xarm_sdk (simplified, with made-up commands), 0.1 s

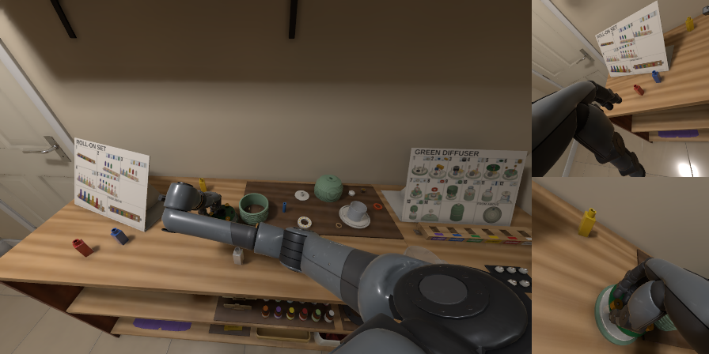R 646 -43 60, -1 0 -100, 70 -71 0, 17, tips 16 31 123, 25 66 124, 6 62 124, -14 43 56. L 427 428 291, -1 1 -100, -100 0 1, 96, tips 17 13 122, 29 -106 123, 6 -107 125, -18 -107 121. Base. Head -25 38. Camera 128 -37 612, 71 -33 -62, -43 -90 0
right.set_servo_cartesian([645.7, -42.9, 60.0, -179.8, 0.5, 44.5])
right.set_gripper_position(149)
right.move_thumb(16.3, 30.6, 123.5)
right.move_index(25.2, 65.6, 124.5)
right.move_middle(5.6, 62.3, 124.3)
right.move_ring(-13.5, 42.6, 56.4)
left.set_servo_cartesian([426.8, 428.0, 291.2, 179.7, 0.5, -90.0])
left.set_gripper_position(850)
left.move_thumb(16.9, 12.7, 121.9)
left.move_index(29.1, -106.0, 123.5)
left.move_middle(5.6, -106.9, 124.6)
left.move_ring(-18.0, -107.0, 121.0)
base.move(0.0, 0.0, 0.0)
head.move(-25.2, 38.2)

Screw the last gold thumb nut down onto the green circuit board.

right.set_servo_cartesian([645.8, -42.8, 61.8, -179.8, 0.5, 46.5])
right.set_gripper_position(148)
right.move_index(25.1, 63.9, 124.5)
right.move_middle(5.6, 61.8, 124.3)
right.move_ring(-13.4, 42.6, 56.3)
left.set_servo_cartesian([427.0, 427.9, 291.2, 179.7, 0.6, -90.0])
head.move(-25.1, 38.2)
